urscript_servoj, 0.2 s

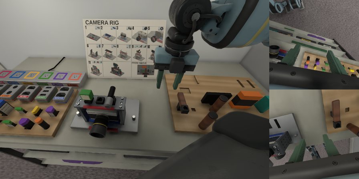R joints 139 61 -92 123 -71 96 94, 403 -261 190, -5 5 -100, -51 -86 -2, 46. L joints 155 62 -93 125 -60 103 -139, 367 271 270, 0 0 -100, 42 91 0, 70. Torso joints 362. Base. Head -27 47. Camera 201 -36 463, 61 -31 -73, -45 -89 0
servoj([2.4268, 1.0695, -1.6052, 2.1535, -1.2317, 1.6703, 1.6394]) # right
rq_move(148) # right
servoj([2.7027, 1.0808, -1.6212, 2.1814, -1.0525, 1.7964, -2.4258]) # left
rq_move(93) # left
set_torso([0.362])
set_base([0.000, 0.000, 0.0000])
set_head([-0.4650, 0.8123])

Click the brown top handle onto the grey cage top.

servoj([2.3836, 1.2496, -1.6162, 2.2374, -1.3270, 1.6793, 1.5358]) # right
servoj([2.7024, 1.0807, -1.6217, 2.1810, -1.0533, 1.7971, -2.4263]) # left
set_base([0.000, 0.000, -0.0001])
